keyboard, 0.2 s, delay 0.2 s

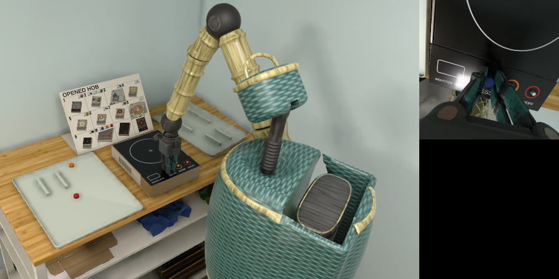R -63 1140 1417, 0 100 0, 77 0 64, 18. Base. Camera 1233, 6 57 82, 100 -10 0

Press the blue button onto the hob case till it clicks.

> d1 f1 z15
